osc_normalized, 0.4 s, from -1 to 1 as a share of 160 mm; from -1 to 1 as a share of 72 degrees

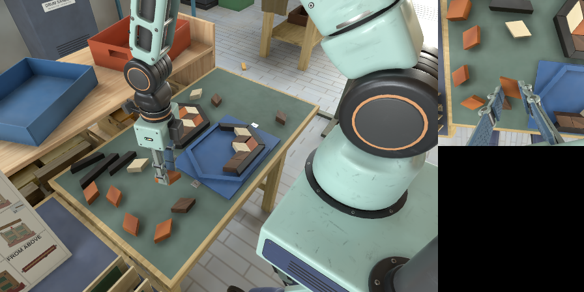R 409 64 792, 0 1 -100, 37 -93 -1, 33. Base. Camera 28 350 1343, 43 -56 -71, -79 -61 0

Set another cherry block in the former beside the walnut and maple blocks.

[-0.173, -0.634, 0.002, -0.002, -0.009, 0.495, 0.58, 0.000, 0.000, 0.000]
